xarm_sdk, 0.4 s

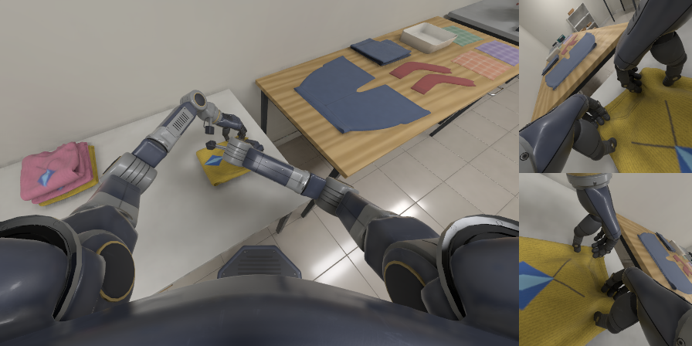R 502 45 821, 0 0 -100, 96 -27 0, 38, tips 15 21 124, 21 74 125, 4 73 125, -13 72 122, -27 75 109. L 612 106 821, 0 -1 -100, -29 96 -1, 33, tips 15 -22 124, 21 -70 125, 4 -69 125, -12 -68 122, -28 -70 109. Base. Head 0 60. Camera 99 0 1414, 50 0 -87, 0 -100 0
right.set_servo_cartesian([502.2, 44.7, 820.7, 179.8, 0.1, 74.2])
right.set_gripper_position(333)
right.move_thumb(15.1, 20.6, 124.3)
right.move_index(21.2, 73.6, 125.4)
right.move_middle(3.8, 72.8, 124.9)
right.move_ring(-12.9, 71.5, 121.9)
right.move_little(-27.4, 74.9, 109.4)
left.set_servo_cartesian([611.8, 106.0, 821.0, -179.6, 0.1, -162.9])
left.set_gripper_position(291)
left.move_thumb(14.9, -22.1, 124.1)
left.move_index(21.2, -70.4, 125.2)
left.move_middle(3.9, -69.4, 124.7)
left.move_ring(-12.2, -68.0, 122.0)
left.move_little(-28.0, -70.2, 109.0)
base.move(0.0, 0.0, 0.0)
head.move(-0.1, 60.1)

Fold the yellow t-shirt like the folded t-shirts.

right.set_servo_cartesian([501.5, 44.4, 816.4, 180.0, 0.3, 74.2])
right.set_gripper_position(149)
right.move_thumb(15.2, 26.8, 124.6)
right.move_index(21.3, 66.1, 125.6)
right.move_middle(4.0, 66.6, 125.9)
right.move_ring(-12.9, 61.7, 122.0)
right.move_little(-27.4, 68.5, 109.4)
left.set_servo_cartesian([611.5, 106.8, 816.5, -179.8, -0.1, -162.8])
left.set_gripper_position(111)
left.move_thumb(14.6, -28.0, 124.2)
left.move_index(21.2, -63.7, 125.4)
left.move_middle(3.9, -63.3, 125.7)
left.move_ring(-12.2, -58.4, 121.1)
left.move_little(-27.1, -62.1, 109.0)
base.move(-0.1, 0.2, 0.0)
head.move(0.0, 59.9)
